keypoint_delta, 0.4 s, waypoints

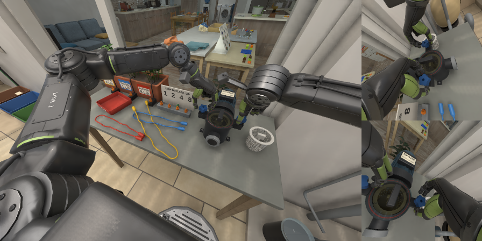R 237 328 334, 0 100 2, 60 -1 80, 42, tips 15 18 124, 23 75 125, 6 75 125, -10 40 66, -21 39 59. L 96 325 396, 0 100 0, -100 0 -1, 41, tips 15 -18 124, 24 -75 125, 7 -75 125, -10 -40 66, -21 -39 59. Base. Head 24 46. Camera 481, 0 72 69, 100 0 0

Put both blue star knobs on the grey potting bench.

R499502501483499540522500456t500500500i500500500m500500500r500500500l500500500 L499500499520500545483500457t500501500i500500500m500500500r500500500l501500499 B500500500
